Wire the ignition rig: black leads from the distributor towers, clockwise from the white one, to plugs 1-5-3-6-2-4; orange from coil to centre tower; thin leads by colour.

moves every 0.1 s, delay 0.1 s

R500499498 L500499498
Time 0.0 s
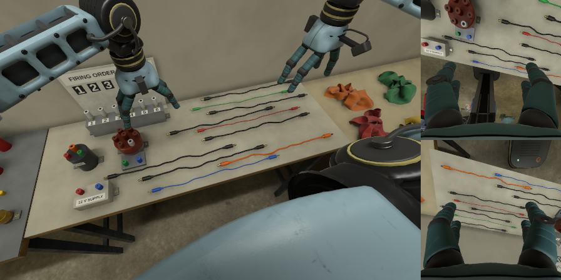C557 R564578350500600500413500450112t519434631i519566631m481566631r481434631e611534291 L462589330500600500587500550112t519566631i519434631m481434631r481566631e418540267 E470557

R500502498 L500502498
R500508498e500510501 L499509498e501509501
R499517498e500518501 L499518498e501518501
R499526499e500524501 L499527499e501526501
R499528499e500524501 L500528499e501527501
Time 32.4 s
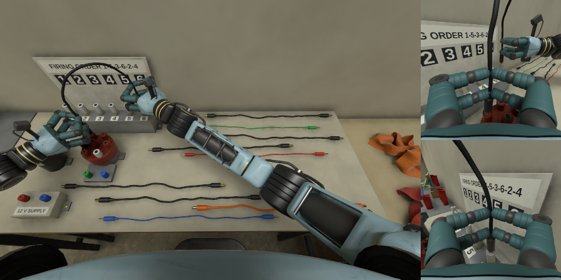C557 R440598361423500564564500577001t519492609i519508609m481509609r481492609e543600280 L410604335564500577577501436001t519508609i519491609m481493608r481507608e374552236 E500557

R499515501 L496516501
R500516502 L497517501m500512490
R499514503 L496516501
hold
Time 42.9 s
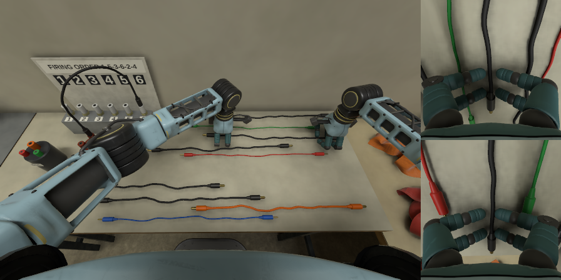C557 R605645342500600500502500600012t519485608i519514608m481514608r481486608e614576267 L512645345500600500496500400013t519514609i519485609m481485609r481515609e454582295 E500557

R499500499
Rt500505500m500495500r500505500 Lm500505500
Rt500505500i500495500m500495500r500505500 Lt500495500i500505500m500505500r500495500
Rt500505500i500495500m500495500r500505500 L499500499t500495500i500505500m500505500r500495500
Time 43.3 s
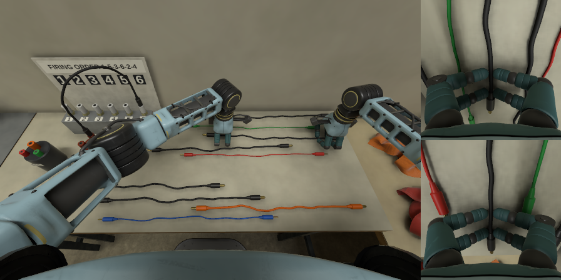C557 R605645342500600500502500600005t519489609i519511609m481511609r481489609e614576267 L512645345500600500496500400005t519510609i519489609m481489609r481511609e454582295 E500557

Rt500505500i500495500m500495500r500505500 Lt500495500m500505500
Rt500501499i500499499m500499499r500501499 Lt500499499i500501499m500501499r500499499
Rt500505496i500493495m500493495r500507495 Lt500495496i500507495m500507495r500493495
Rt500508493i500488490m500488490r500512490 Lt500492493i500513490m500512490r500488490
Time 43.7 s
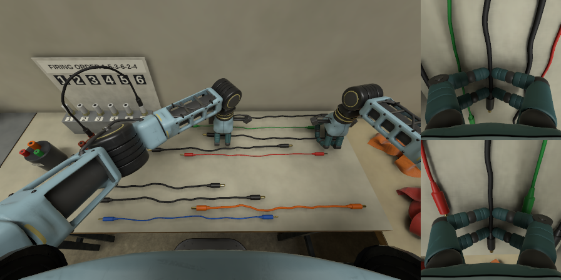C557 R605645342500600500502500600002t519491610i519510610m481510611r481491611e615576267 L512645346500600501496501400002t519508610i519490610m481491610r481509610e454582295 E500557

Rt500510491i500484487m500484487r500515487 Lt500490492i500516488m500515488r500485488
Rt500510492i500485488m500485488r500515488
hold
hold
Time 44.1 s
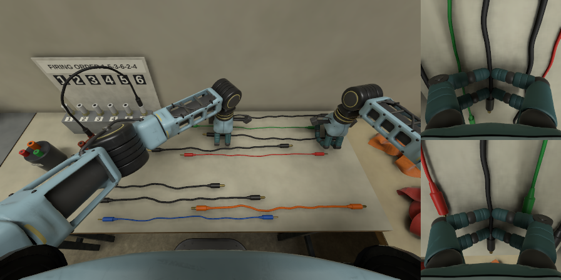C557 R605645342501600500502500600001t519492609i519509609m481509609r481492609e614576267 L512645345500600501496500400001t519508609i519491609m481493609r481508609e454582295 E500557

hold
hold
R499495498 L499495499
R498488498 L499488498500500499500e496495504
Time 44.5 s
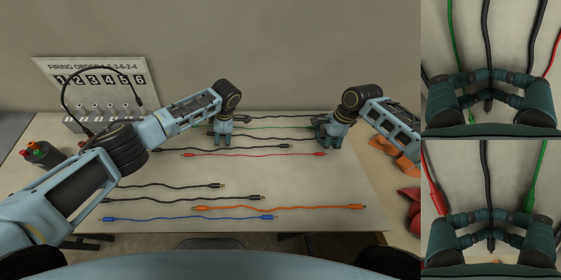C557 R605645342500600500502500600001t519492609i519509609m481509609r481492609e615576267 L512645345500600501496501400001t519508609i519491609m481494608r481507608e454582295 E500557

R495474498500501502500 L498476498500499498500e491492506
R489464498500502505500 L497467497500497495500e484492507
R477461497501505510500 L493467496500495490500
R464465496501508514500 L488472493499492485500
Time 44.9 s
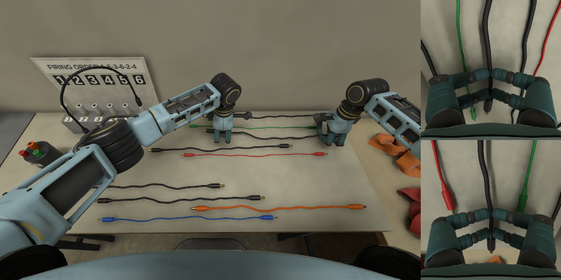C557 R604638341498600500503500600001t519492609i519509609m481509609r481492609e616574266 L511639345502600501497501400001t519508609i519491609m481494608r481507608e450580296 E500557

R452473496501510517500 L480478490500491482500
R444481497502511518500 L472482488500491480500
R439487497503512518500 L465484485501492480500
R437489497503513518500 L462485484502492480500
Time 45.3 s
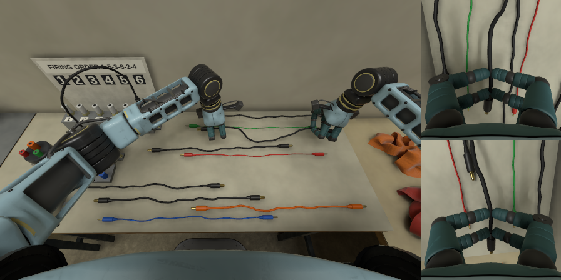C557 R589628341481598503514500599001t519492609i519509609m481509609r481492609e617573264 L506630342521598502507501400001t519508609i519491609m481494608r481507608e434584295 E500557

R437489497504513518500 L461482484502492480500
R437489497504513518500e499507496 L461479486503492480500
R439486497506513517500 L463472489503493480500
R440483497506514517500 L466465493504493480500
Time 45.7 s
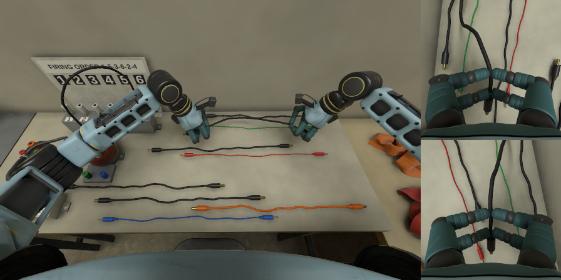C557 R568625341463592512529500596001t519492609i519509609m481509609r481492609e617576263 L494624338543590508517501401001t519508609i519491609m481494608r481507608e414589284 E500557

R443479497507514516500 L471456498504493480500
R445476497507513516500 L477448502504492480500
R444477498508513516500 L483442506504492482500
R442480499509512516500 L489440508505492483500
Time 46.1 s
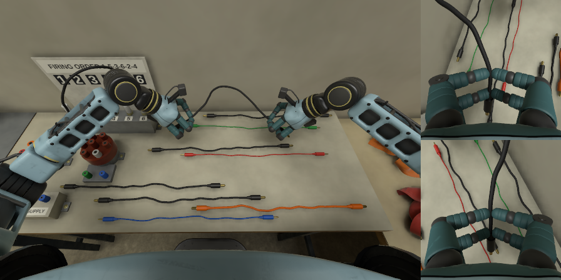C557 R548618340449582526544499590001t519492609i519509609m481509609r481492609e617578262 L485609337562577517526501403001t519508609i519491609m481494608r481507608e400589274 E500557

R440485500510512516500 L494440510505493485500e491489500
R439489500510512515500 L499442510505493487500
R442492497510510515500 L503444511504493488500
R448493494511509514500 L506447510504493489500
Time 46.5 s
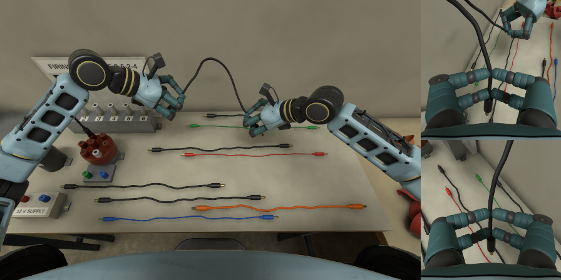C557 R527612341441569542557500582001t519492609i519509609m481509609r481492609e612584263 L482589340572563527535501406001t519508609i519491609m481494608r481507608e396585273 E500557

R458493491510506512500 L507455509504494490500
R468494490508504509500 L507464507504495492500
R478495492505502506500 L505475505503496494500
R485497496504501504500 L503485503
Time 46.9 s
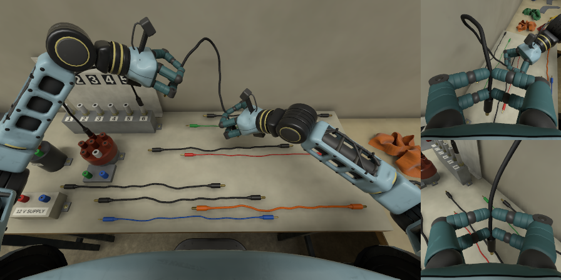C557 R511609339436554554564500577001t519492609i519509609m481509609r481492609e606593262 L484572344577553535542500409001t519508609i519491609m481494608r481507608e398583276 E500557

R491498498 L501493501501499498500
hold
hold
hold
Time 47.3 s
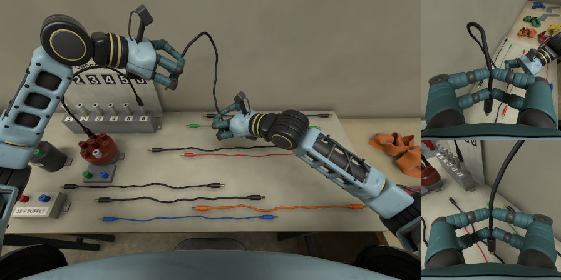C557 R507608338434550556565500576001t519492609i519509609m481509609r481492609e603596262 L485569345578550537543500410001t519508609i519491609m481494608r481507608e398583277 E500557

hold
hold
R501500499 L501500499
R502501499
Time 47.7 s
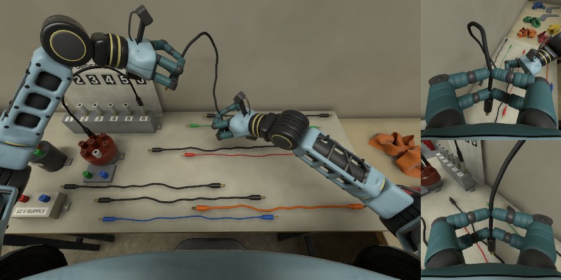C557 R507608338434550556565500576001t519492609i519509609m481509609r481492609e603596262 L485569345578550538543500410001t519508609i519491609m481494608r481507608e398583277 E500557

L502499499
L501499499
hold
hold
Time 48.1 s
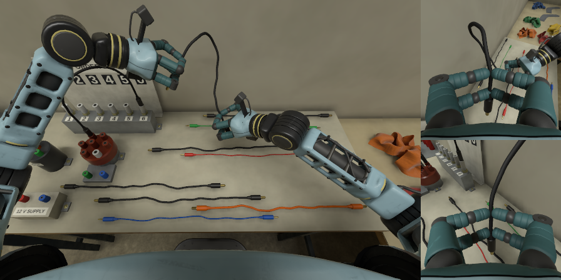C557 R508609338434550556565500576001t519492609i519509609m481509609r481492609e603596261 L485569345578550538543500410001t519508609i519491609m481494608r481507608e399583278 E500557

hold
hold
B498504500
B493514500
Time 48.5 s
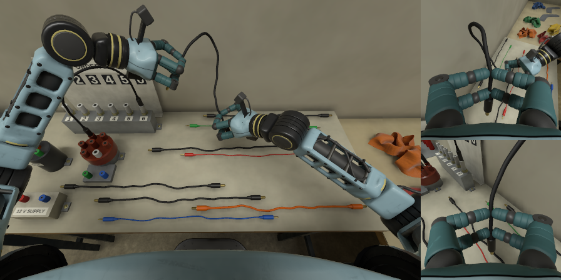C557 R508609338434550556565500576001t519492609i519509609m481509609r481492609e603596261 L485569345578550538543500410001t519508609i519491609m481494608r481507608e399583278 E500557

B487526501
B482537501
B477546502
B473553501
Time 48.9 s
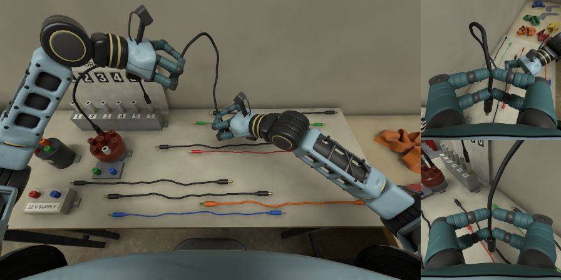C557 R507609338434550556565500576001t519492609i519509609m481509609r481492609e601596261 L485569345578550538543500410001t519508609i519491609m481494608r481507608e397583276 E500557

B471557502
B471559501
B471558502
B472555501
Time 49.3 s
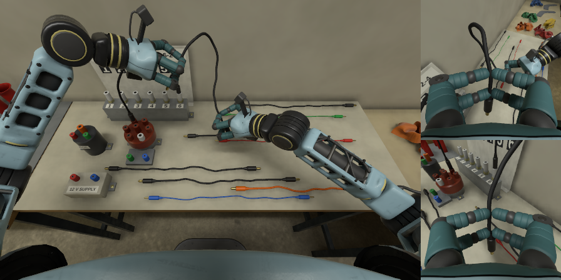C557 R508609338434550556565500576001t519492609i519509609m481509609r481492609e603596261 L485569345578550538543500410001t519508609i519491609m481494608r481507608e399583278 E500557

B475550502
B479543501
B483533501
B489522501
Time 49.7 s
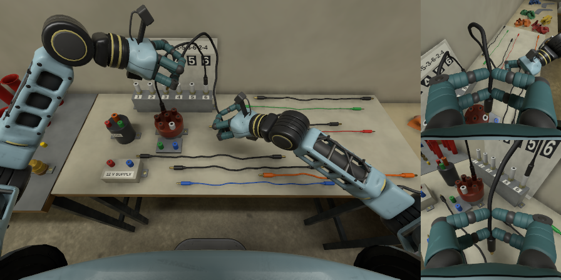C557 R508609339434550556565499576001t519492609i519509609m481509609r481492609e604596262 L486569346578550538543500410001t519508609i519491609m481494608r481507608e400583278 E500557

B495510501
hold
hold
hold
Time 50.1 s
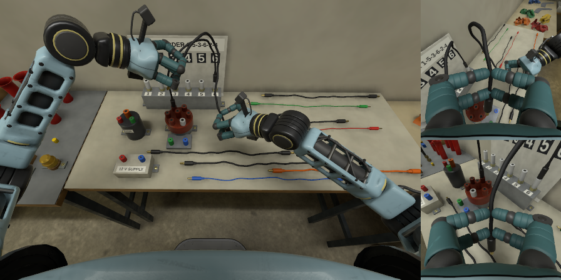C557 R508609339434550556565500576001t519492609i519509609m481509609r481492609e604596262 L486569346578550538543500410001t519508609i519491609m481494608r481507608e400583278 E500557

hold
hold
hold
hold
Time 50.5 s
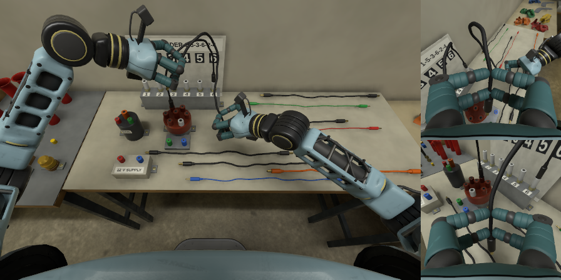C557 R508609338434550556565500576001t519492609i519509609m481509609r481492609e603596261 L485569345578550538543500410001t519508609i519491609m481494608r481507608e399583278 E500557

hold
hold
hold
R499497497 L502502498500498500500
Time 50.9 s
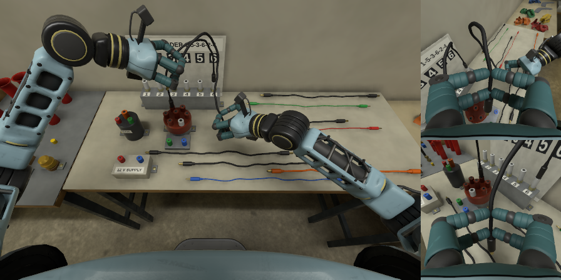C557 R508609338434550556565500576001t519492609i519509609m481509609r481492609e603596261 L485569345578550538543500410001t519508609i519491609m481494608r481507608e399583277 E500557

R498494495 L504507497500496499500
R497490490499501499500 L508516496501491498500
R495487486499502498500 L509526495503488496500
R492487481498503498500 L505537495505485494500
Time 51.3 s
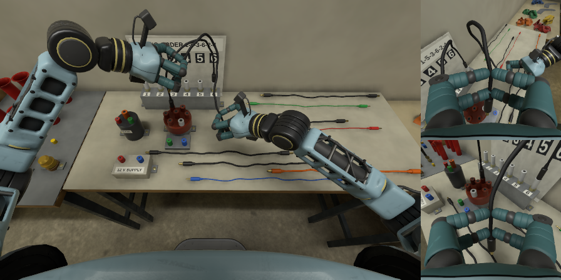C557 R507607337435551556565500576001t519492609i519509609m481509609r481492609e603596261 L486571345577549541547500412001t519508609i519491609m481494608r481507608e398584276 E500557

R489488479499505498500 L497546497507484491500
R483482481499507499500 L484551500508485489500
R476474485500510500500 L472552504510487488500
R469468491501512501500 L462546511510489488500
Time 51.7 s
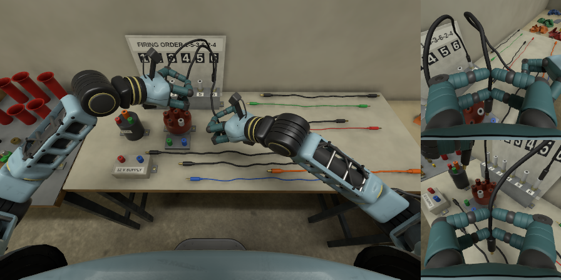C557 R504603331439553559569500573001t519492609i519509609m481509609r481492609e599599262 L486585345572539558562500422001t519508609i519491609m481494608r481507608e396592264 E500557

R463469496503513503500 L457539519510491490500e481492470
R457475501506514505500 L454524529508494492500e478476493
R454483505508515506500 L453510538506496494500e482473509
R454491507511515507500 L454495546505498496500e497488516
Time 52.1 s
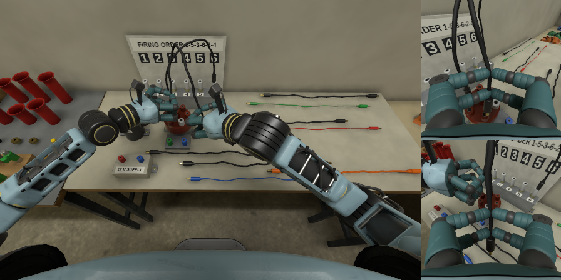C557 R492593330447550568579500562001t519492609i519509609m481509609r481492609e583605269 L473599351569523568570500429001t519508609i519491609m481494608r481507608e390591252 E500557

R456495509512514507500 L458487549504500497500
R460496511515512508500e460506499 L465484551504503496500
R465497515516509509500e468504499 L474484551505505495500
R470501524518505510500e481501501 L491484547506506494500
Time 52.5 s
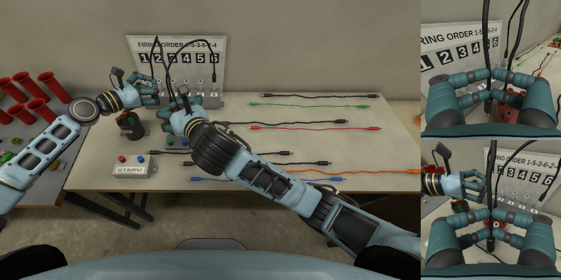C557 R477590334456536583588500547001t519492609i519509609m481509609r481492609e565609270 L458597368570516570570500429000t519508609i519491609m481494608r481507608e392591258 E500557

R474506533519500510500e490499502 L509485539507506493500
R477513539518496509500e495497504 L526486529506505493500
R480517540516493507500e491499500 L534488521506503494500
R485520536512493505500e486502495 L535492515504502496500
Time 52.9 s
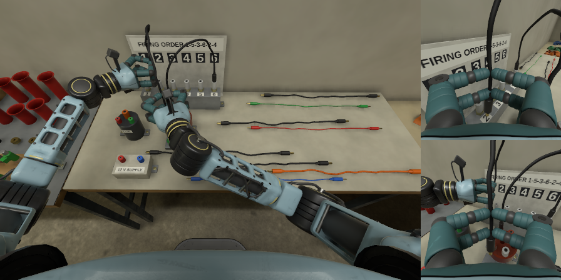C557 R467590344457512589590500544001t519492609i519509609m481509609r481492609e559608271 L457592382576506565565500424000t519508609i519491609m481494608r481507608e405595271 E500557

R489520529507495503500e482504491 L530497512
R494517520504497502500e484504491 L522501508501501499500
R497513513e487503493 L515503505
Re493501496 L509501502
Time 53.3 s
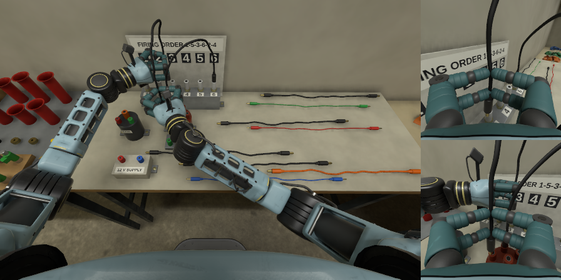C557 R461596355451500587587500549001t519492609i519509609m481509609r481492609e553609268 L467591388577500564564500423000t519508609i519491609m481494608r481507608e413596277 E500557

R500503502
L502499499
hold
hold
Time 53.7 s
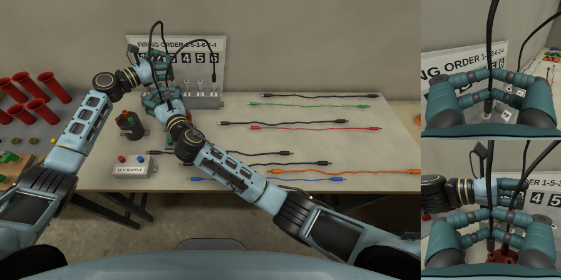C557 R461598357451500587587500549001t519492609i519509609m481509609r481492609e551610267 L469591389577500564564500423000t519508609i519491609m481494608r481507608e414596278 E500557

hold
hold
R502499499
R503499499 L502498498
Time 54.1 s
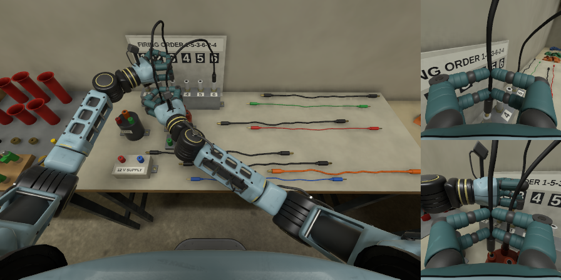C557 R461598357451500587587500549001t519492609i519509609m481509609r481492609e552610267 L469591389577500564564500423000t519508609i519491609m481494608r481507608e414596278 E500557

hold
hold
L501499499
hold
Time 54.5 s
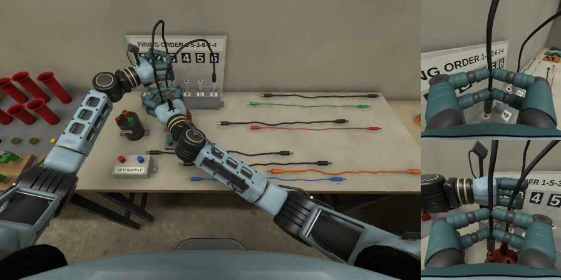C557 R461598357451500587587500549001t519492609i519509609m481509609r481492609e552610267 L469591388577500564564500423000t519508609i519491609m481494608r481507608e414596278 E500557

hold
R500502501 L503503502
R499506502e492502495 L506507505
R499508502499500501500e489503492 L506509505
R500508501e490503490 L505508503
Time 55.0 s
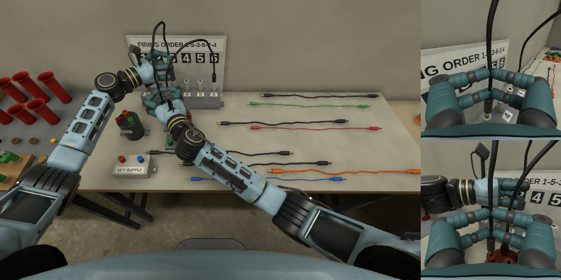C557 R461599357451500587587500549001t519492609i519509609m481509609r481492609e551610267 L470593390577500563563500423000t519508609i519491609m481494608r481507608e416596279 E500557

R500506500e491503491 L502505500
R501505499e492502492 L501505499
R501505499 L500504498
R501504498 L499504499
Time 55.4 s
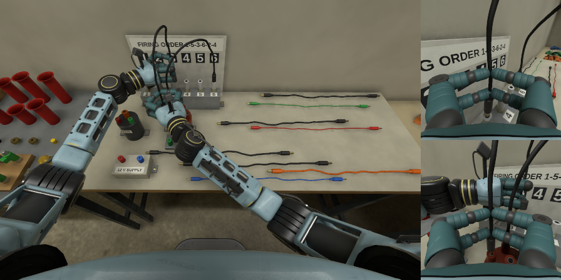C557 R460602358451500587587501549001t519492609i519509609m481509609r481492609e548611263 L471595390577500564564500423000t519508609i519491609m481494608r481507608e418596279 E500557

hold
L500501499
hold
R501501500 Lt500492493i500513490m500510491r500489491
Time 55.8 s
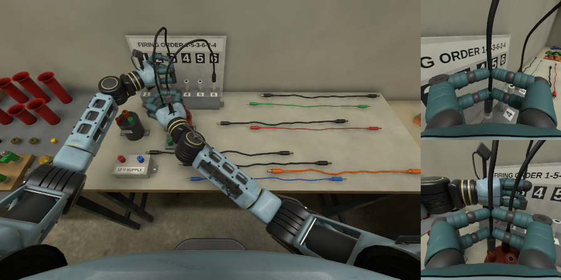C557 R460602358451500587587501549001t519492609i519509609m481509609r481492609e547611263 L470596391577500564564500423000t519508609i519491609m481494608r481507608e418597280 E500557

Lt500494496i500509494m500506495r500493495
R501502500 L501501499t500493495i500511492m500508493r500491493
R501506500 L500505500t500492494i500512491m500510492r500490492
R501510500e501500501 L499509500i500514490m500511491r500488491
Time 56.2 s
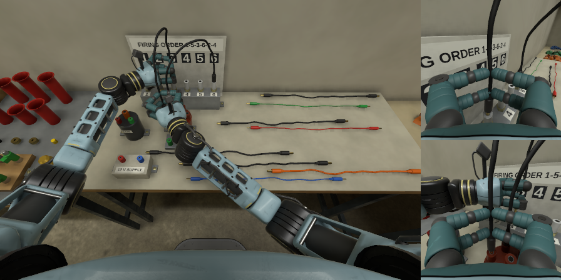C557 R460603358451500587587501549001t519492609i519509609m481509609r481492609e547611263 L470596391577500564564500423001t519508609i519491609m481494608r481507608e418597280 E500557

R501514501e501500502 L498513501t500490492i500515488m500512489r500487489
R500517502e502500503 L498517502
R500517503e499500501 L498516503
R501518503 L497517502
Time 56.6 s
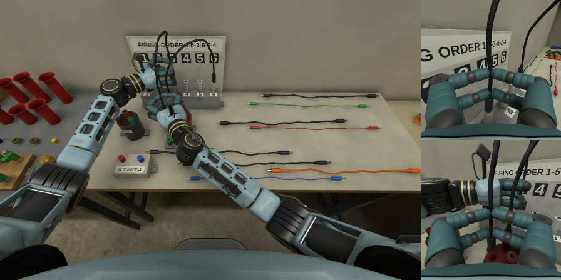C557 R460605359450499587587501550001t519492609i519509609m481509609r481492609e547611265 L470599392577500563563500423000t519507609i519491609m481494608r481507608e419597281 E500557

R501517503 Lm500512490
L498516504
hold
hold
